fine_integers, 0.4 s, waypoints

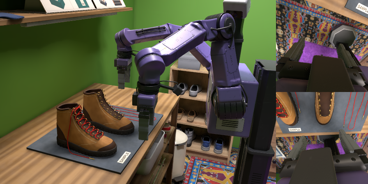R 527 44 272, 0 0 -100, 0 -100 0, 94. L 344 476 272, 0 0 -100, 0 -100 0, 94. Base. Camera 227 1248 671, 18 -92 -34, -98 -20 4
52699,4381,27182,-31409,9,30,9400,34385,47595,27233,-31414,5,59,9400,0,0,0

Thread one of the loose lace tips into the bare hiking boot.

52606,4452,27238,-31420,8,4,9400,34282,47658,27248,-31418,2,21,9400,19,0,-1199
